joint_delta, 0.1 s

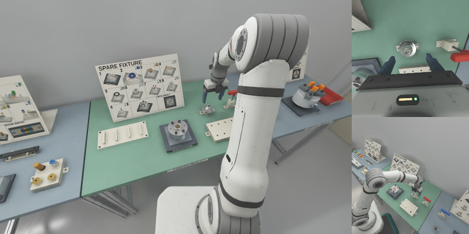R joints 5 27 100 0 53 -21, 591 -50 951, -1 0 -100, 26 -96 0, 85. Torso joints 462. Camera 1 150 1489, 65 0 -76, 0 -100 0

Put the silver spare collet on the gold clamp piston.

R489520508500472496500
